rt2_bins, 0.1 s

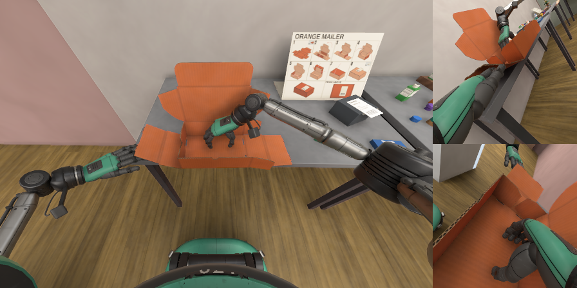R 499 -16 797, 1 0 -100, 0 100 0, 62, tips 15 9 124, 21 85 125, 4 88 125, -12 89 121, -27 89 109. L 392 309 768, 28 -38 -88, -51 72 -47, 29, tips 56 -104 74, 27 -143 98, 4 -153 103, -18 -146 97, -40 -123 85. Base. Head 0 43. Camera 148 1 1255, 61 0 -79, 0 -100 0

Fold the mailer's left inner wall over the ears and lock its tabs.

0 128 128 128 128 128 128 80 128 128 128 128 128 128 128 128 128 128 128 128 128 128 128 134 125 136 131 130 114 178 128 128 128 128 128 128 128 128 128 128 128 128 128 128 128 128 128 128 128 128
